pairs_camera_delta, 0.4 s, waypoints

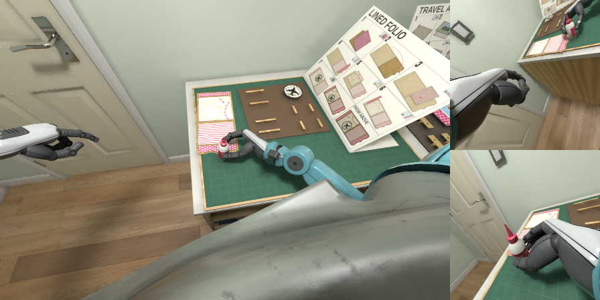R 0 -3 553, -89 34 31, -16 -86 49, 29, tips 15 23 125, 22 67 126, 4 68 125. L -380 17 423, 2 47 88, -43 80 -42, 0, tips 32 -78 94, 29 -110 121, 5 -40 64. Base. Camera 532, 0 -50 -86

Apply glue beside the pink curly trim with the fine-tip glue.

R: position x=+0 y=+0 z=+0 grip=+4 thumb thumb_x=+0 thumb_y=-3 thumb_z=+0 index index_x=+0 index_y=+3 index_z=+0 middle middle_x=+1 middle_y=+2 middle_z=+0 | L: position x=+0 y=-1 z=+0 thumb thumb_x=+0 thumb_y=+0 thumb_z=+0 index index_x=+0 index_y=+0 index_z=+0 middle middle_x=+0 middle_y=+0 middle_z=+0 | base forward=+0 left=+0 turn_left=+0.0
